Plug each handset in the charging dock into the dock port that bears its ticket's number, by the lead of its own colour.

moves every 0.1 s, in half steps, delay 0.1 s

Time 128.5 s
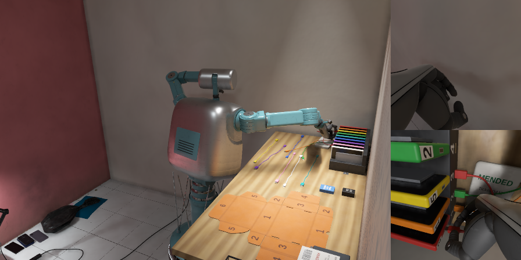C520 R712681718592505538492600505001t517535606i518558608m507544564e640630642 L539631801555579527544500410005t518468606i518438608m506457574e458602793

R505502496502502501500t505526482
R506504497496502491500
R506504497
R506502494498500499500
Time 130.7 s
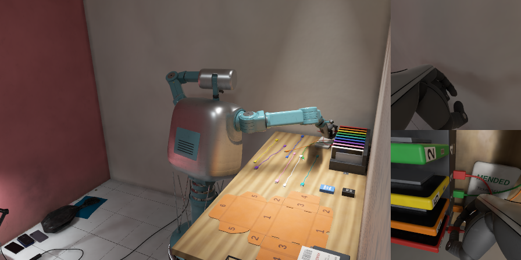C520 R713681718592509538488599507001t517535606i518558608m507545563e640629641 L539631801555579527544500410005t518468606i518438608m506457574e458603793

R508504493
R508502493501502503500
R508498493510502519500
R508496493515500526500
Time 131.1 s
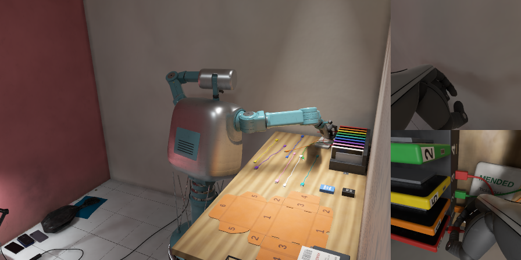C520 R713681718592506538492600505001t517535606i518558608m507545563e640630642 L539631801555579527544500410005t518468606i518438608m506457574e458603793

R508498493510500519500
R510504494499502502500
R510506494491502484500
R508508493488502480500
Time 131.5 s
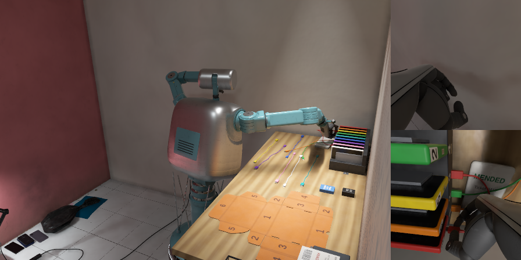C520 R713681718591514538481598511001t517535606i518558608m507545563e640629641 L539631801555579527544500410005t518468606i518438608m506457574e458603793

R508504493495500493500
R508502493503500504500
hold
hold
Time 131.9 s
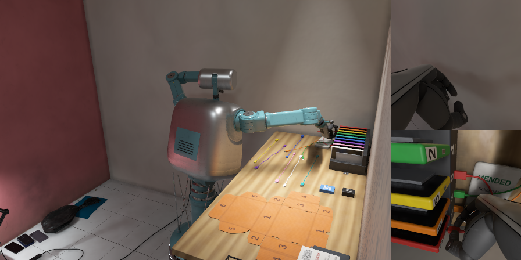C520 R713681718592509538487599508001t517535606i518558608m507545563e640630641 L539631801555579527544500410005t518468606i518438608m506457574e458603793

R504502497495502493500
R502502501491502486500t504520488i504480486
R501500503t501507496i501492496
Rt500499500i500501500
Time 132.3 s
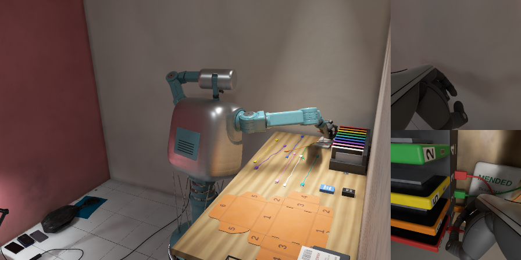C520 R713681718593506537492600505001t517535606i518558608m507545563e640630642 L539631801555579527544500410005t518468606i518438608m506457574e458603793

Rt499498500
Ri500502500
Rt500497500i500503500
hold
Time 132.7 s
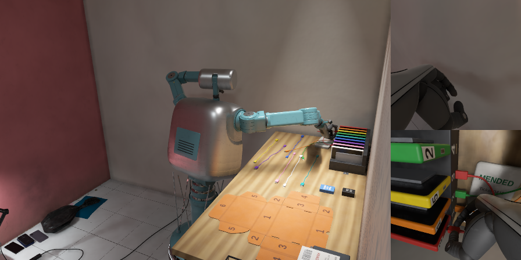C520 R713681718593505537493600504004t516533606i518560608m507545563e640630642 L539631801555579527544500410005t518468606i518438608m506457574e458603793

hold
R499500502499498497500t501500500m500499505
R494500508496498491500m500500506
R491498513491496486500i500500499m500500506e500496513
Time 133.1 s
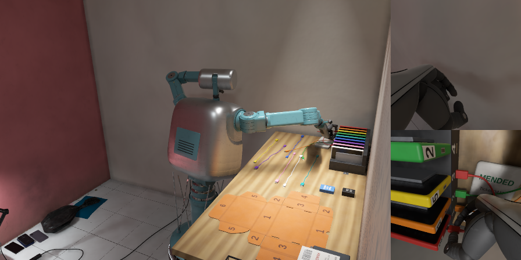C520 R713681718593504538494600504007t517531606i518562608m507545564e640630642 L539631801555579527544500410005t518468606i518438608m506457574e458603793

R485498515494498490500m500500506
R485498510m500499505
R490502506
hold
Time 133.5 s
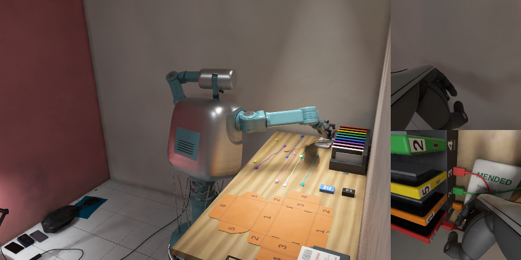C520 R710680721592500539500600500006t518532606i518562608m507544572e640630644 L539631801555579527544500410005t518468606i518438608m506457574e458602793

hold
Rt500503500i500498500m500500501
Rt500505500i500495500
hold
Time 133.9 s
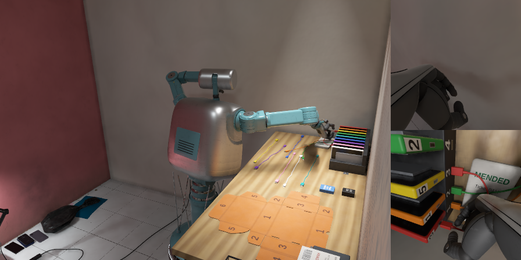C520 R710680721592500539500600500005t518532606i518562608m507543574e640630644 L539631801555579527544500410005t518468606i518438608m506457574e458602793

Ri500495500
Ri501495500
Rt500501500i501495500
Rt500501500i501495500
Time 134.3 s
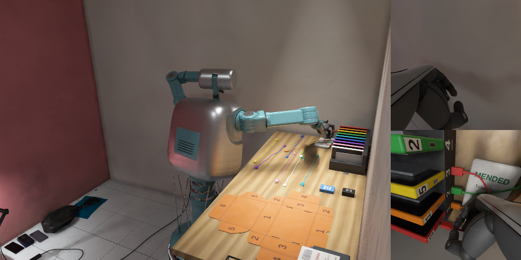C520 R710680721592500539500600500000t518537606i519556608m507543574e640630644 L539631801555579527544500410005t518468606i518438608m506457574e458602793

Rt500502500i500495499
Rt500503500i500495499
Rt500504500i501495498
Rt500504500
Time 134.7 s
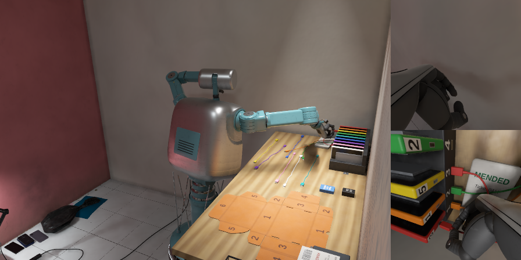C520 R710680721592500539500600500000t517537606i519552608m507543574e640630644 L539631801555579527544500410005t518468606i518438608m506457574e458602793

Rt500501500i500499499
Rt501508495i501491494m500500498
Rt502513491i503487490m500500497
Rt502513492
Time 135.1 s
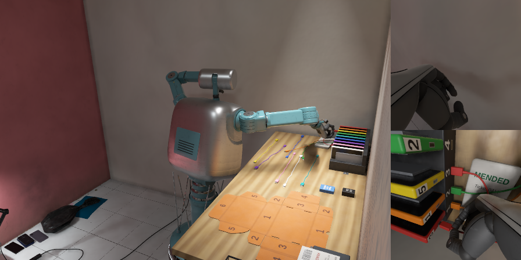C520 R710680721592500539500600500000t517539607i520551608m507543574e640630644 L539631801555579527544500410005t518468606i518438608m506457574e458602793

R505500496501500503500t502516490i502486489m500500497
R507500495505500507500t502513493i502488492m500500497
R508500493507500513500t502514492i503487491m500500497
R509500491507500513500t503516490i504485489m500500497
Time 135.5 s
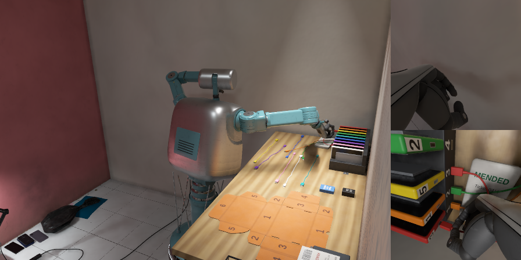C520 R710680721592502539497600502000t517540606i520550607m507543570e640630644 L539631801555579527544500410005t518468606i518438608m506457574e458602793

R512500490505500512500t503519488i504483487m500500497
R516502488504502509500t504521485i505481484m500500497
R518504487t504523483i505479482m500500497
R519504485t505525481i506478480m500500497
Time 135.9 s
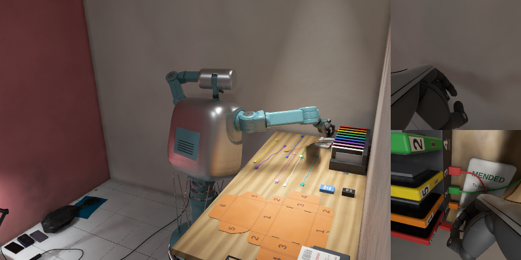C520 R710680721591507540489599506000t517540606i520550607m507544567e640629643 L539631801555579527544500410005t518468606i518438608m506457574e458602793

hold
Rm500501498
hold
hold
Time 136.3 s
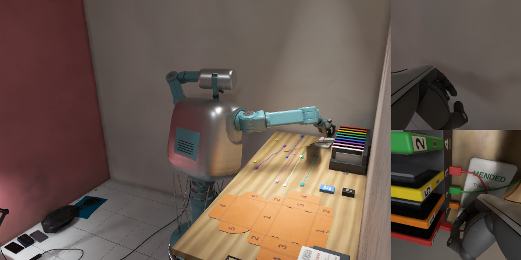C520 R711680721592508540489599507000t518541605i520550606m507544563e640629643 L539631801555579527544499410005t518468606i518438608m506457574e458602793

R510504490497500494500
R506504494492500489500
R506506494
R506506494497502496500
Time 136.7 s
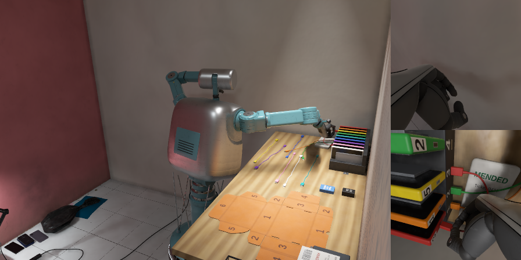C520 R711681720592505539493600504000t518541605i520550607m507545563e640630643 L539631801555579527544500410005t518468606i518438608m506457574e458602793

R506506494
R507504495500500500500
R509502491502500505500
R512500490506500510500
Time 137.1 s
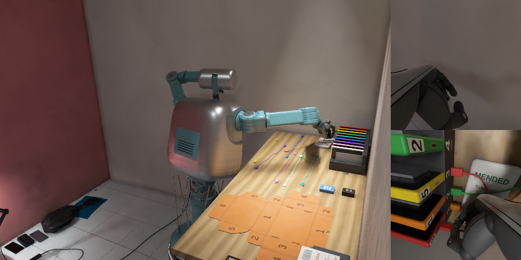C520 R711681720592505539493600504000t518541605i520550607m507545563e640630643 L539631801555579527544500410005t518468606i518438608m506457574e458602793

R513500489
R515502490503502506500
hold
hold
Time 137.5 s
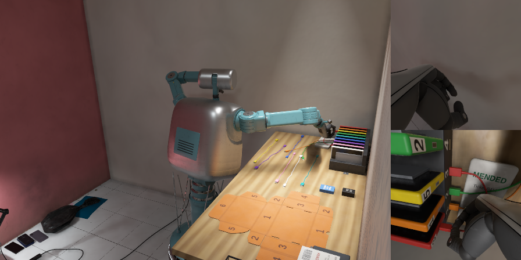C520 R711681720591508540488599507000t518541605i520550606m507545563e640630642 L539631801555579527544500410005t518468606i518438608m506457574e458602793

hold
R506500494491500486500
R498498499486500475500t504524481i505478481e501500512
R496496503490500481500t503518487i504484487m500500502
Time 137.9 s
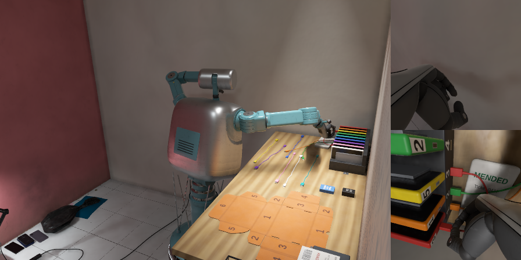C520 R711681720592504539494600503000t518541606i520550607m507545563e640630643 L539631801555579527544500410005t518468606i518438608m506457574e458602793

Rt501505496i501498497m500500504
R500498500499500497500t500495501i499508501m499499510
R500500500t500493501i498510501
Rt500493501i498510501m500500507
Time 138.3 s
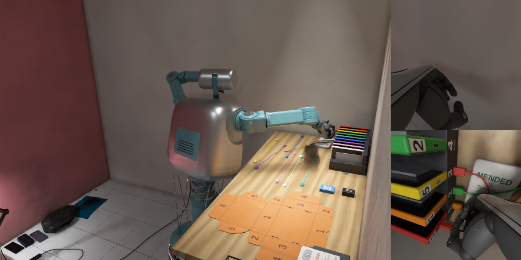C520 R711680720592500539500600500000t518539605i519554607m506544569e640630644 L539631801555579527544500410005t518468606i518438608m506457574e458602793

Rt500495501i498507501m500500502
Rt500499500i500501500m500500502
R496500498t500497500i500502500m500500501
R479500493t500495500i500504500
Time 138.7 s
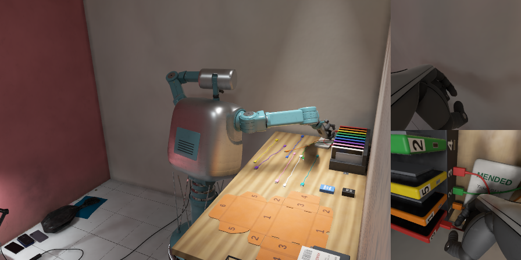C520 R710680720592500539500600500004t518533606i518562608m506543574e640630644 L539631801555579527544500410005t518468606i518438608m506457574e458602793

R457500486
R437502482
R423502484499504502500e498492474
R413502490492514507500e499486506
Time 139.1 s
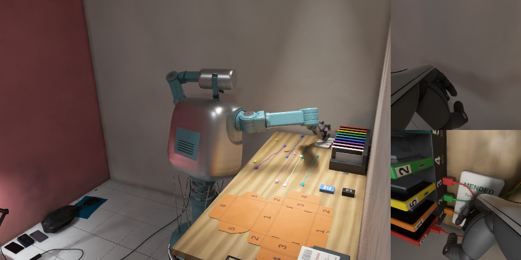C520 R698681717592500538500600500011t518529606i518566608m506544574e639629638 L539631801555579527544500410005t518468606i518438608m506457574e458603793

R411502498484528509500e500482543
R417506503478540516500e499484574
R426506506475548521500e494488596
R435504507475552525500e488490600
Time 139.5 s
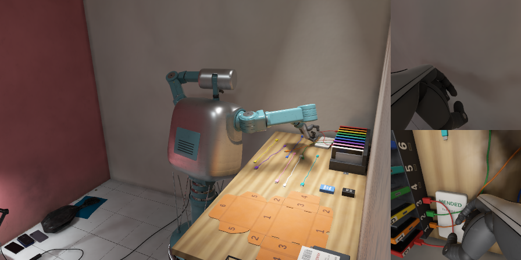C520 R683682716598511518490599489011t518529607i518566608m506544574e639627646 L539631801555579527544500410005t518468606i518438608m506457574e458602793

R441502505478554529500e483494593
R446504503480554533500
R452504502482556534500
R457504500486556535500
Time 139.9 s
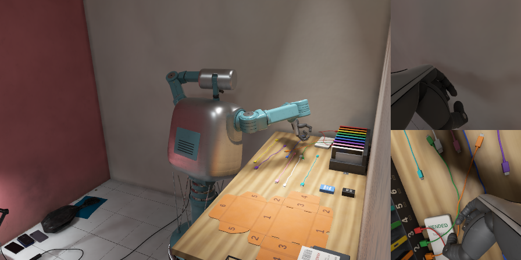C520 R670683715592532477464592483011t518529607i518566608m506544574e636626665 L539631801555579527544500410005t518468606i518438608m506457574e458602793

R458504498489554537500
R462504496494554537500e479508548
R465504493496554537500e480502542
R467500494501556537500e483506527
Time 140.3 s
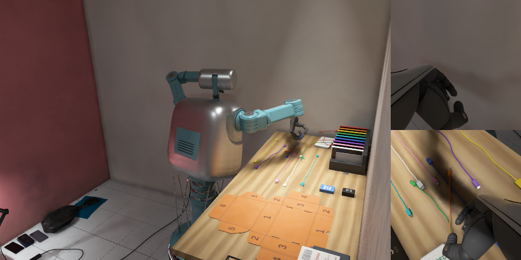C520 R660685712559552439434575500011t518529607i518566608m506544574e630629679 L539631801555579527544500410005t518468606i518438608m506457574e458603793

R466502491505556537500e494518515
R469504490510554537500e502522496
R471506487513554536500
R473504486515556535500
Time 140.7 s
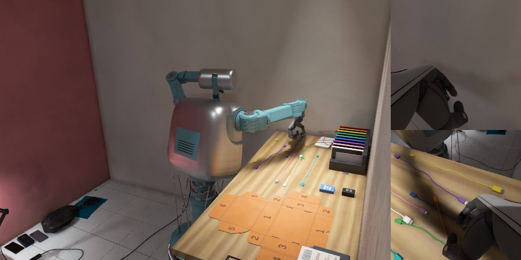C520 R652686710520566427423556529011t518529607i518566608m506544574e630632680 L539631801555579527544500410005t518468606i518438608m506457574e458602793

R475504482519556533500
R476504481523556530500
R477504479526556527500
R481506476527556526500
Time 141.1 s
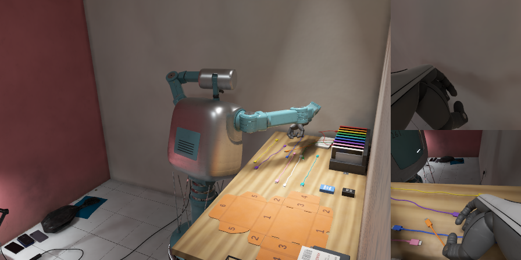C520 R645687707475575439432532566011t518529607i518566608m506544574e636636668 L539631801555579527544500410005t518468606i518438608m506457574e458602793

R485504474529554522500
R486504470529548518500
R488506467526540511500
R489518465517526507500
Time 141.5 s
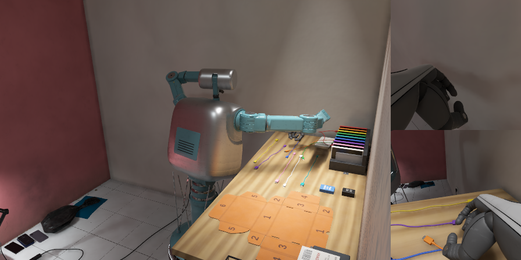C520 R640688702447579469458507591011t518529607i518566608m506544574e640640642 L539631801555579527544500410005t518468606i518438608m506457574e458603793

R490526468509514505500
R492520480505506503500
R498508492
hold
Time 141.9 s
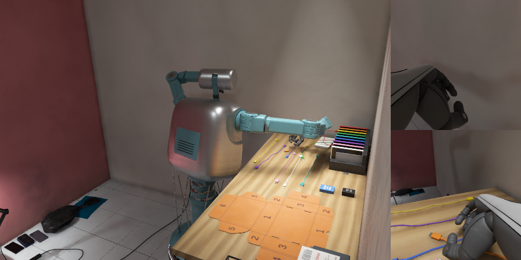C520 R638692697442579480467500595011t518529607i518566608m506544574e638642628 L539631801555579527544500410005t518468606i518438608m506457574e458602793

hold
R486514493498512499500
R471526487498526499500
R470528484500536500500
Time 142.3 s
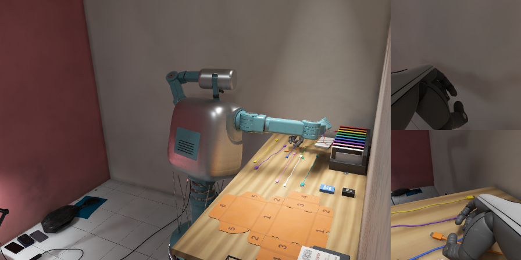C520 R636694697441579483473501596011t518529607i518566608m506544574e637642626 L539631801555579527544500410005t518468606i518438608m506457574e458602793

R474524489502538501500
R478528491500528500500
R480528491500518500500
R485524494
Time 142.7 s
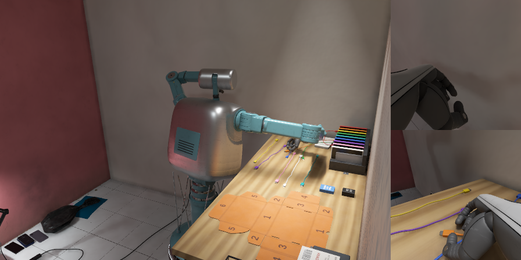C520 R631700695439579497495501600011t518529607i518566608m506544574e633642613 L539631801555579527544500410005t518468606i518438608m506457574e458602793

R491518495t500503500i500497500
Rt500505500i500495500
Ri500495500
R500504500i501495500
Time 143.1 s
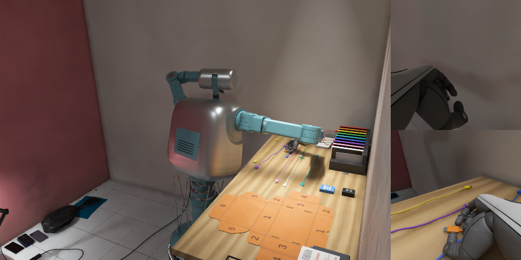C520 R629702694439579499498500600007t518531607i518563608m506544574e632642611 L539631801555579527544500410005t518468606i518438608m506457574e458602793

Ri501495500
Ri500495500
Ri499500500
Rt499501499i500497499m500500499
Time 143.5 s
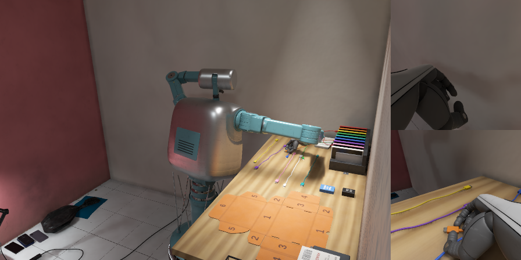C520 R629702694439579499498500600003t518533607i518559608m506544574e632642611 L539631801555579527544500410005t518468606i518438608m506457574e458602793

Rt500504498i501495498m500500497
Rt500505497i501493497
Rt500506497m500500497
Rm500500497
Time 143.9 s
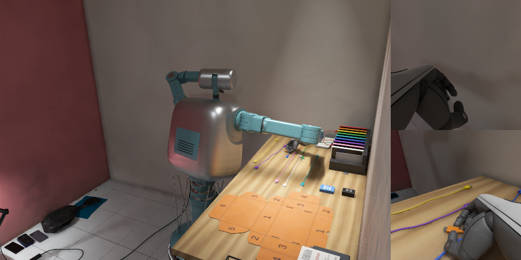C520 R629703694439579499498500600002t518533606i518557607m506544572e632642611 L539631801555579527544500410005t518468606i518438608m506457574e458602793

Rm500500497
Rm500500497
Rm500500497
R500500500
R501490503t500506497i501493497m500500497
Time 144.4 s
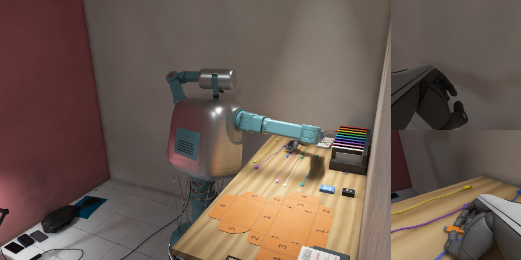C520 R629702694439579499498500600002t519533606i518557607m507544567e632642611 L539631801555579527544500410005t518468606i518438608m506457574e458602793

R503476506m500500497
R510468519497496501500t500504498i501495498
R515468531493490501500t499503499i500497499m500501498
R517476536485476499500m500501500
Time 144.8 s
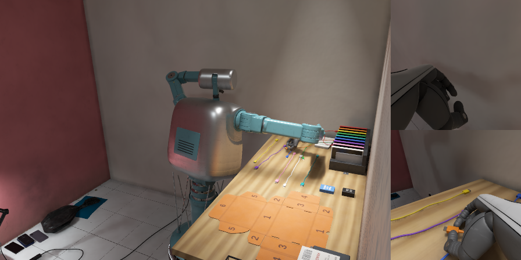C520 R631697698439579495495502600002t519533607i518557608m507544564e634642615 L539631801555579527544500410005t518468606i518438608m506457574e458602793

R515484535479464498500m500500501
R515490535474454493500t500503498i501496498
R515494535469448490500
R513496536469444486500t500504498
